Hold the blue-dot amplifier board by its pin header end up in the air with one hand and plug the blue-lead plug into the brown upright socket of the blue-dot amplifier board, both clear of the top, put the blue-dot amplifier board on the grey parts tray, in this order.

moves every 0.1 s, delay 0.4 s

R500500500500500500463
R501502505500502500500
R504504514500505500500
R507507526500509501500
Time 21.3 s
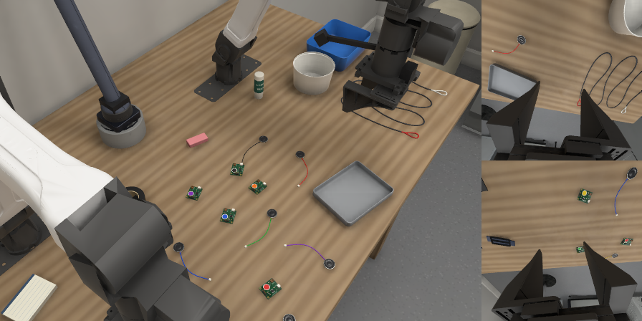C549 R465647301498600502562500578075 L556649418498600501561501579075

R511507537500513501500
R512508547500516501500
R510509552500518501500
R507510554500519501500
R505511554500520502500
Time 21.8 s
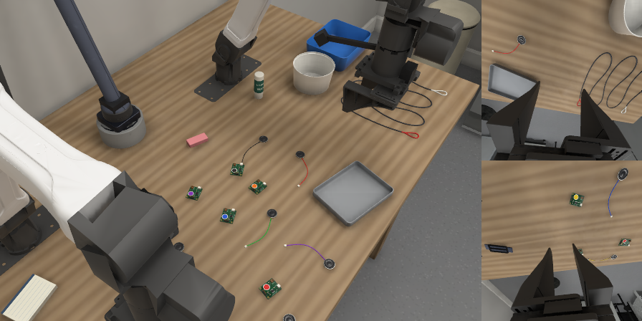C549 R467649309497600503570500572038 L556649418498600501561501579075

R502513554500520502500
R499517553500520502500
R497521542500516502500
R498525527500510501500
R500525512500505501500
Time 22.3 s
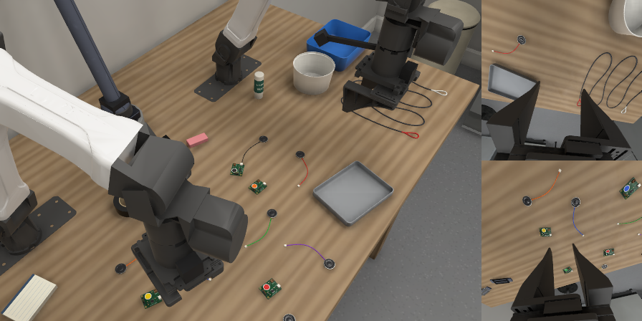C549 R470655334495600503588503547038 L556649418498600501561501579075

R500521505
R500514502
hold
R499504501
hold
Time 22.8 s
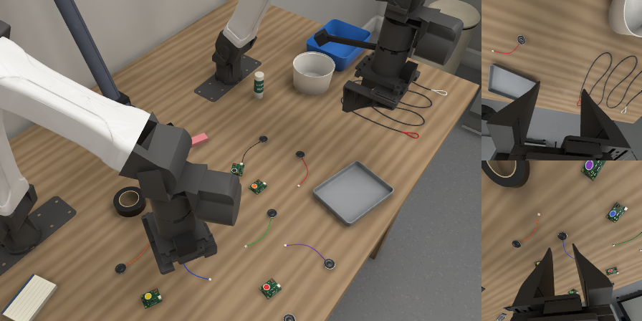C549 R470665345494600504594504533038 L556649418498600501561501579075

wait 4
R499507503
R499511504500500500500
R498516504
R498517503499500501500
R499515502
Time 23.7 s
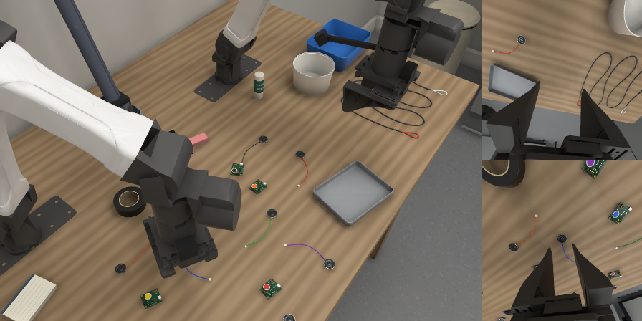C549 R470667345494600504594504533038 L556649418498600501561501579075

R499511501
R499507501500500500500
R499504501
hold
hold
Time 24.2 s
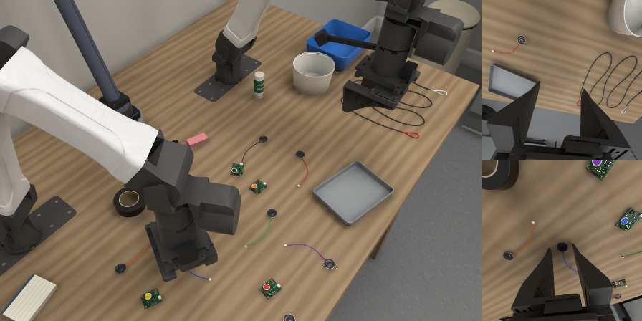C549 R469673346494600503594505533038 L556649418498600501561501579075

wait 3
R502503499500500500500
R504504497
R503505498
hold
R503505498
hold
hold
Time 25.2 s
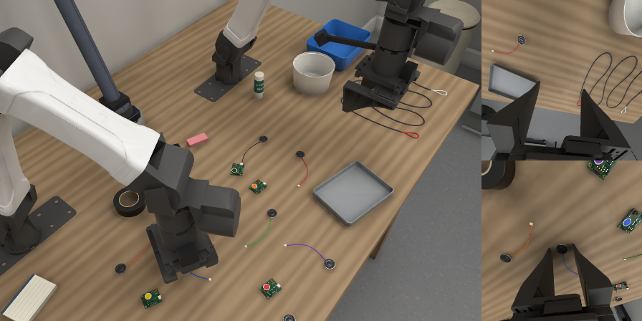C549 R469674346494600503594505533038 L556649418498600501561501579075

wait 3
R503505497
R504505496500500499500
R503505495
R502506495
hold
R502506496498500500500
hold
R502506496
hold
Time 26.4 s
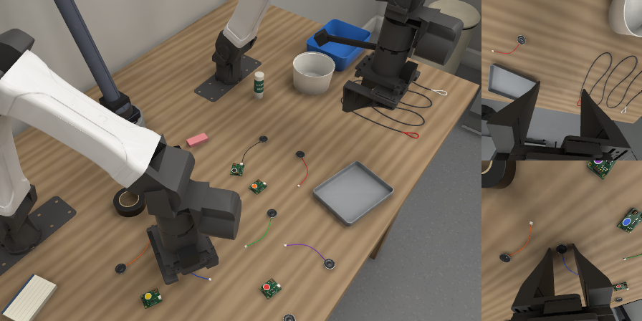C549 R469674345494600504594504533038 L556649418498600501561501579075

hold
hold
hold
R502506496498500499500
hold
R502507496
R501508495497499500500
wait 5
R501508495497500500497
hold
hold
hold
hold
R502508495497500499497
hold
R503508496498500499497
hold
R503508496498500499497
hold
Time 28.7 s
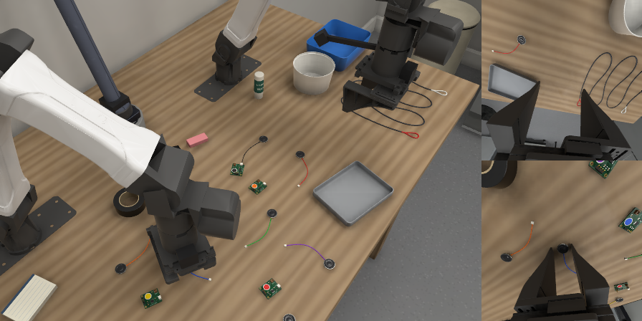C549 R469674345494600503594504533032 L556649418498600501561501579075

R503508496498500499497
hold
R503508496498500499497
hold
R503508496498500499497
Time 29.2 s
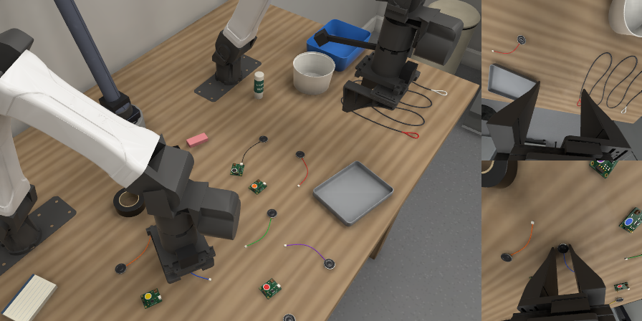C549 R469674345494600503594504533024 L556649418498600501561501579075

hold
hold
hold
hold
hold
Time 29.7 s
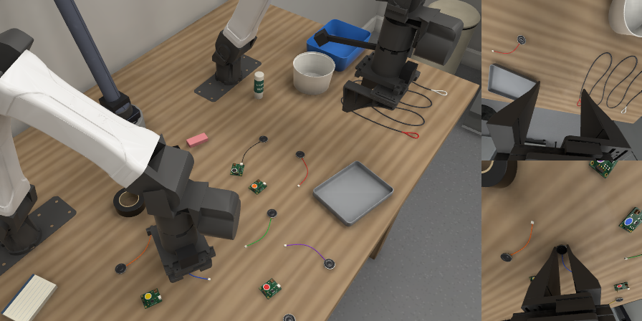C549 R469674345494600503594504533019 L556649418498600501561501579075

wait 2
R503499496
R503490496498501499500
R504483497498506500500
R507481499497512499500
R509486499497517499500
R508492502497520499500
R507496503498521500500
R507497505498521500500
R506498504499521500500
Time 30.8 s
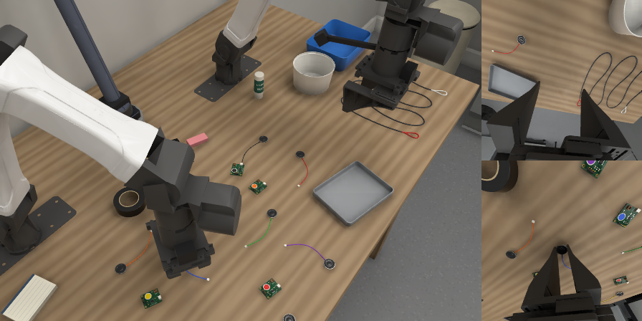C549 R470669346494600503597505524020 L556649418498600501561501579075

R505498504499521501500
R504499503499521501500
R504499503499521501500
R505499502499521501500
R505500501499520500500
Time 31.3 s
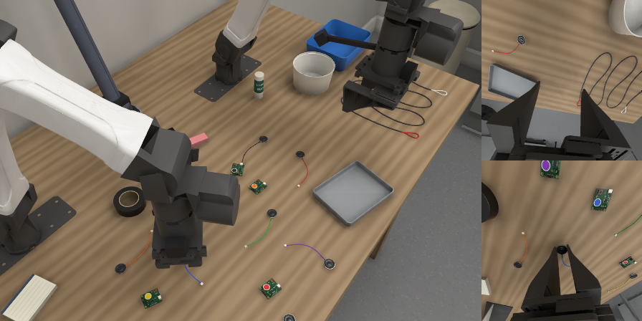C549 R474668347495600502599505490019 L556649418498600501561501579075

R504503501499517500500
R503506502500513500500
R502510502500508500500
R501512502
R500510502
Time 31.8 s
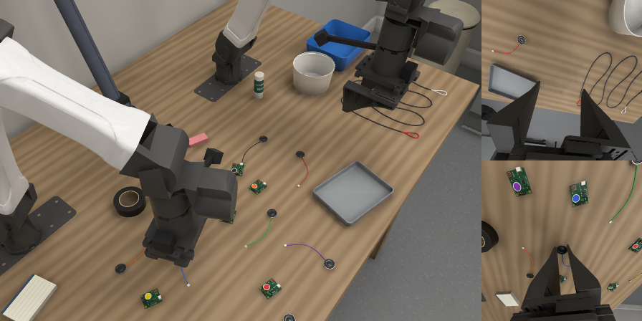C549 R476668348494600502592506460019 L556649418498600501561501579075

R499506501
R499503501
hold
hold
hold
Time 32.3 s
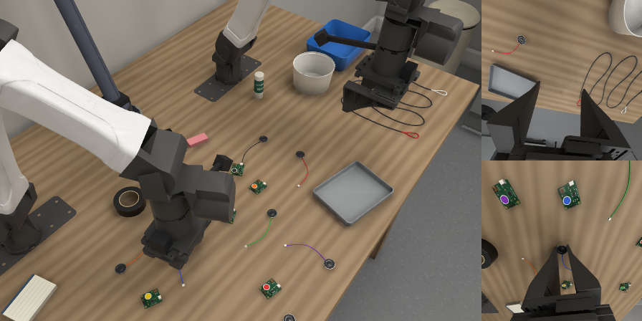C549 R477671348495600502586506449019 L556649418498600501561501579075

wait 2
R499505500
R499507500501501501500
R498509501
R498509501501501502500
R499507500
R499504500501501501515
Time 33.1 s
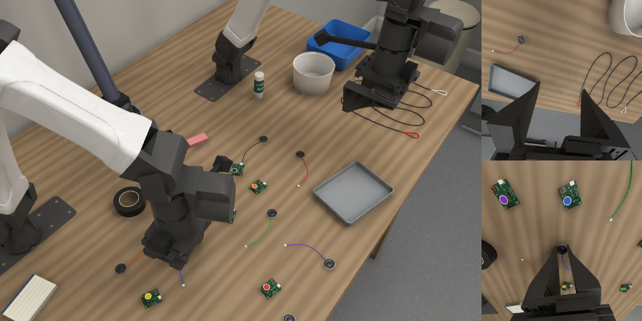C549 R477672348495600503586506449019 L556649418498600501561501579075

R500503500
hold
hold
hold
hold
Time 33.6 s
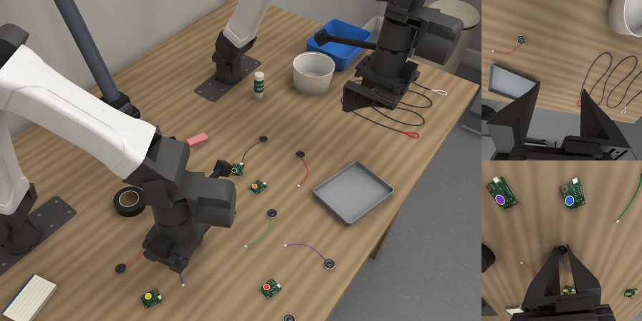C549 R476674348493600504585508449025 L556649418498600501561501579075

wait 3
R504492498
R504480497500500499500
R501467497500496499500
R498462498500491498500
R495469499501485498500
R492483499501482498500
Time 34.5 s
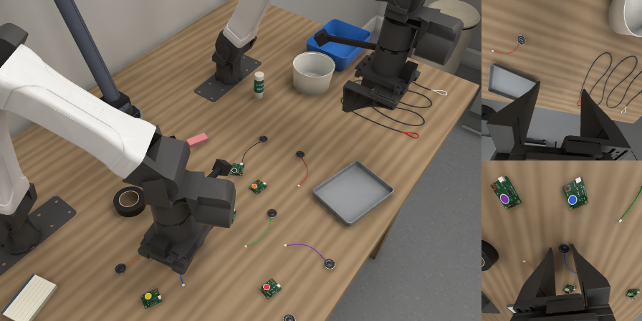C549 R476672348491600504585510449034 L556649418498600501561501579075

R491493499501480498500
R491496499501479498500
R489497497501478499500
R488497496502478499500
R489497496502478499500
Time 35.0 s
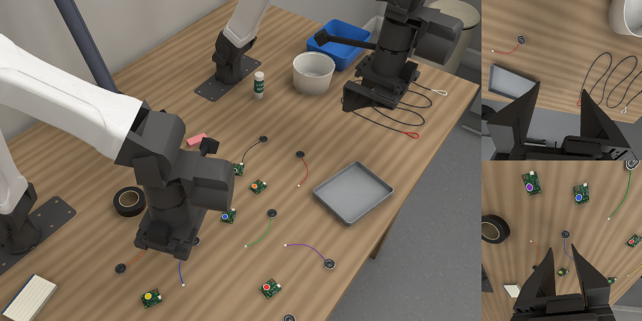C549 R473661348493600504595508470034 L556649418498600501561501579075

R490498497501478499500
R490498497501478499500
R490497495501479499500
R490497493502478499500
R490497493502478498500
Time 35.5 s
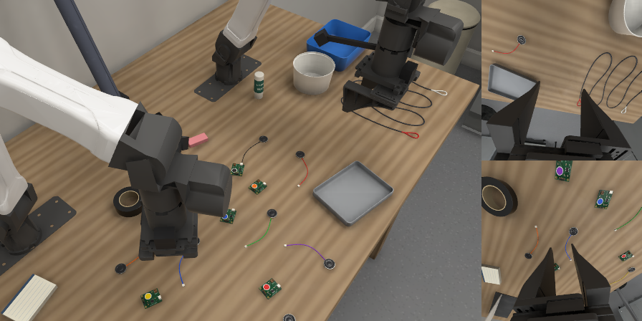C549 R469660347493600504600507506034 L556649418498600501561501579075

R490496492501478498500
R490496492501478498500
R490497492501478499500
R491497492501478499500
R491497492502478499500
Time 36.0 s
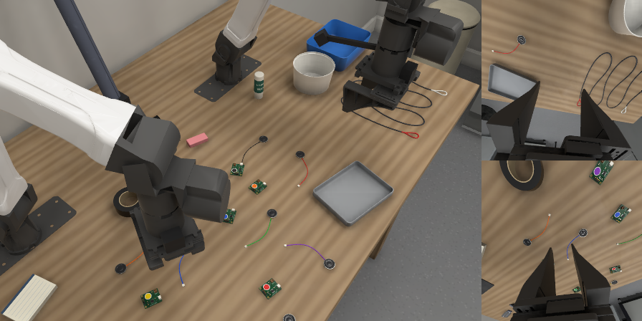C549 R464659344493600504592504540034 L556649418498600501561501579075

R492497491502479498500
R493496489501479498500
R494497489501478498500 L500500499500501500465
R495498489501478499500 L497500492500503500500
R495497489501478499500 L495501483499507499500
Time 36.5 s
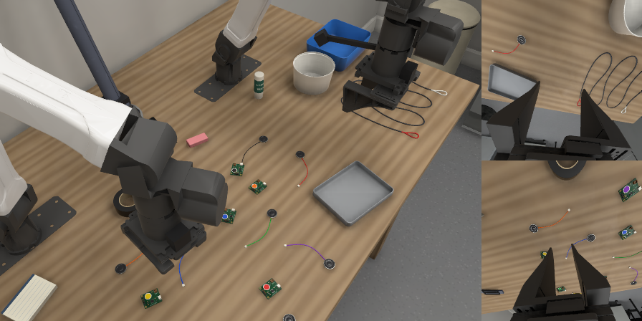C549 R460659340493600505572502570034 L556649418498600501561501579075

R495497489501478498500 L489503470498512499500
R495498488502479498500 L483504463498516499500
R495499487502478499500 L477505458498519499500
R496499487501478499500 L473505457498521498500
R497499488501478498500 L469505457497521498500
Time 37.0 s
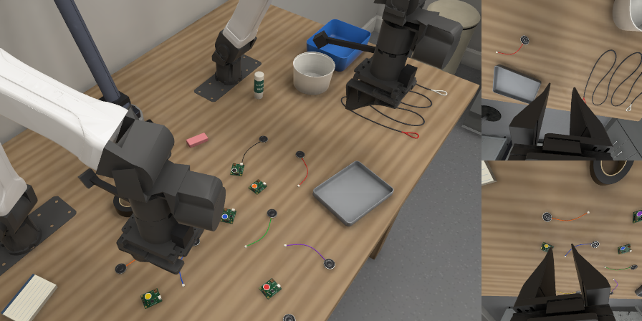C549 R458658336493600504546499589034 L555649414498600500566501575040

R497499487501479499500 L466506458497521499500
R497498487501478499500 L464507459497521499500
R498498488502478499500 L462507461497521499500
R500498488502478498500 L458506463497520499500
R500497488501479498500 L454505464497521499500
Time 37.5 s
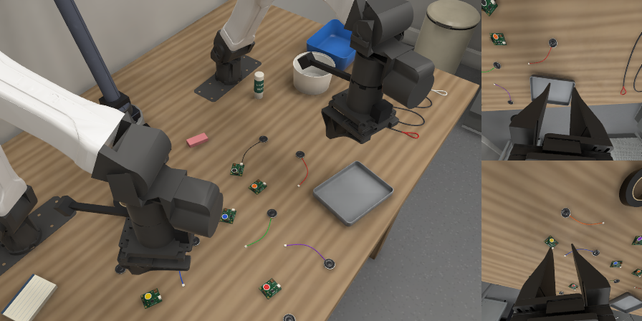C549 R456658329494600504509496600034 L541651393500600496588501548040

R501497488501479498500 L451505466497521499500
R502497488501478498500 L449505468497521499500
R502498488501478498500 L448505470497521500500
R502498488501478498500 L447506472497521500500
R502498489501478498500 L445508476497520500500
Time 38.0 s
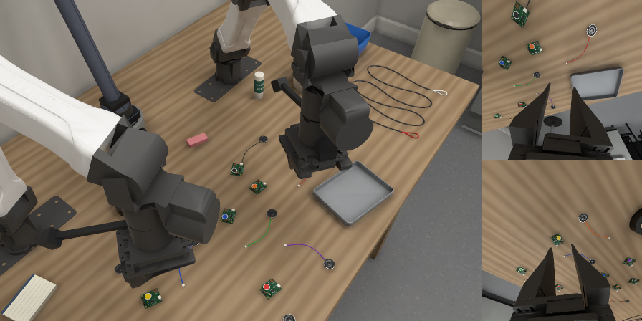C549 R455658324493600505473493596034 L522653375500600492599501517040

R502498489501479498500 L446510481498519500500
R502498490501479499500 L459517488499514500500
R502498490501478499500 L475523492499509500500
R503498490502478499500 L488523496
R503498490501478499500 L496519499
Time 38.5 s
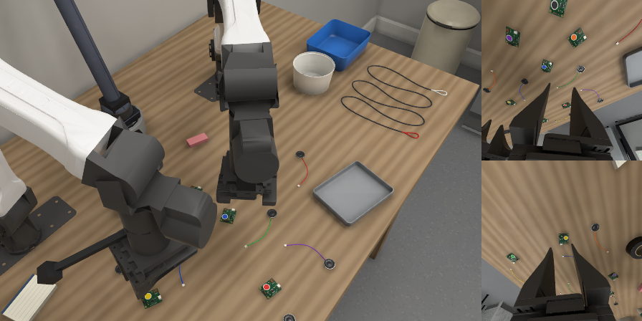C549 R457657319495600505441493580034 L497656363498599487599500484040

R504497490501478498500 L499513500
R504497491501478498500
R504498491501478499500
R505498493501478499500
R506498494501478499500 L500503501
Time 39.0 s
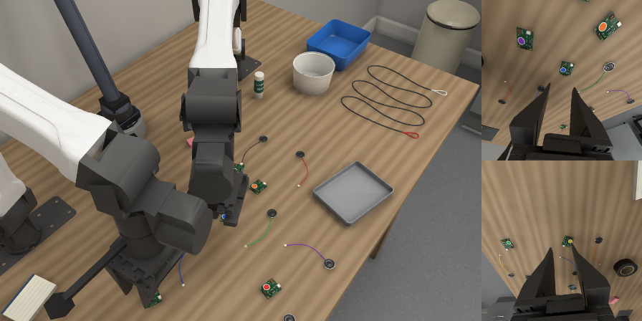C549 R458657314494600505417493555034 L491664361497599486597500477040

R506498494501479498500
R505497494501482498500
R504497496501486499500
R503498498500490499500
R502499498500493499500
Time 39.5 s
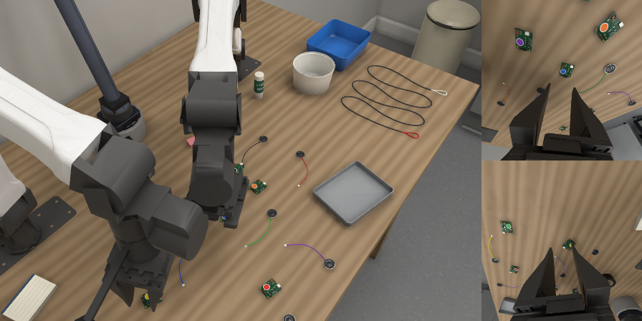C549 R461657311494600505403493522034 L491665361497599486597500477040

R501499498500496499500
hold
hold
hold
hold
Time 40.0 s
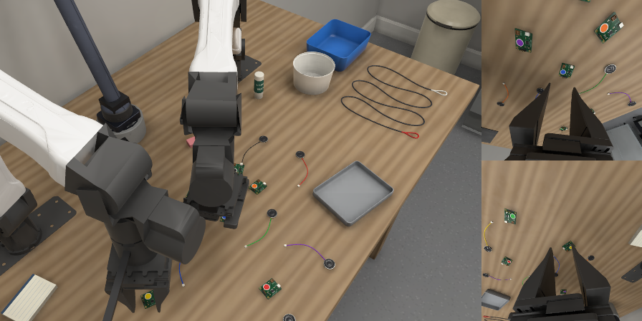C549 R462656310495600505400494506034 L491665361497599486597500477040

hold
L502507501501501500500
L503512501501502501500
L504517502502503501500
L505519502502503501500
L504518501
L502515501
L501510501501501500500
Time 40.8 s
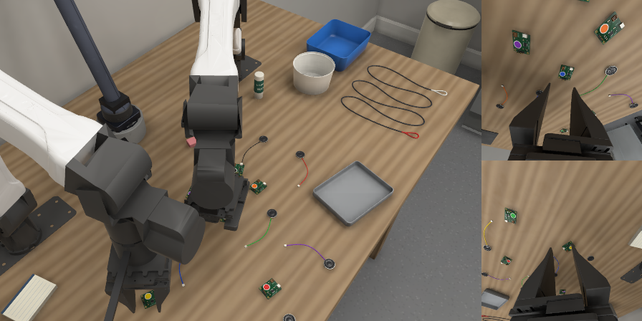C549 R462656310495600505400494506034 L492667361496599487597500475040

hold
hold
hold
hold
hold
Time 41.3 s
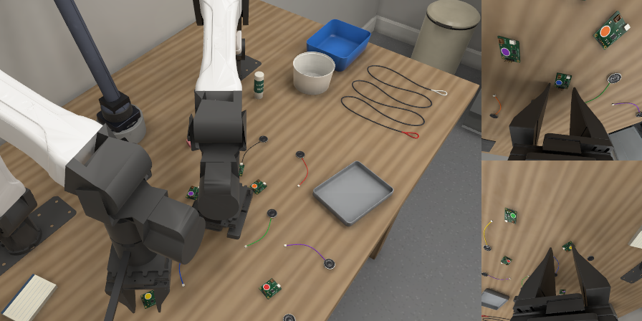C549 R462656310495600505400494506034 L493672361496599489596501473040

hold
L499505500
L498507500
L500508500
L500506501502500500500
hold
L500506502
hold
L499506502
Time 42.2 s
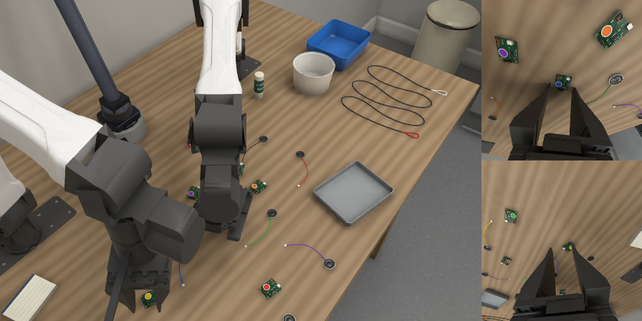C549 R462656310495600505400494506034 L492673361496599489596501472040

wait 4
L499506502501500500491
hold
L500506502501500501491
hold
L498506502502500500491
hold
hold
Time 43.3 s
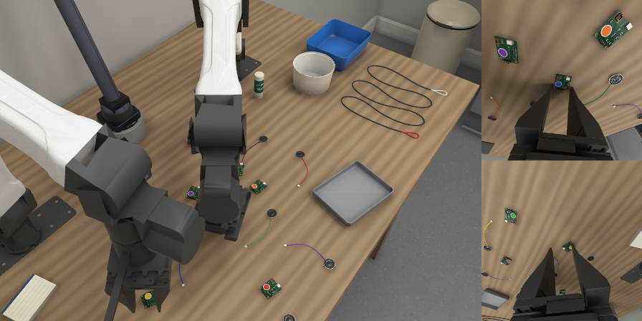C549 R462656310495600505400494506034 L493673361496599489596501473025

L499506502501500501500
L499506502
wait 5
L499496501
L499485500
L499470499500498502500
L501462497498494505500
L504467497496490508500
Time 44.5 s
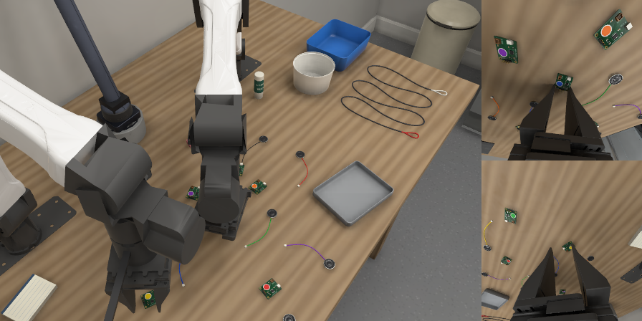C549 R462656310495600505400494506034 L493673361496599489596501473024

L507476496495486510500
L509482496494484511500
R501500501500499500497 L509484495493484512500
R505503508500496500496 L509484495493485512500
R509508516500492500497 L510483494494485512500
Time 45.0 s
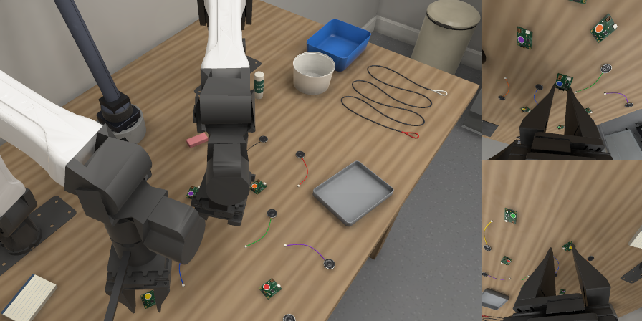C549 R462656310495600505400494506034 L494661360490599487598507481024

R516515530500487500500 L511482494494485512500
R519520539500484500497 L513482494494484513500
R518520538500484500500 L514481495493485513500
R513518532500487501497 L514479495493485513500
R508516521500492501500 L514477497493486513500
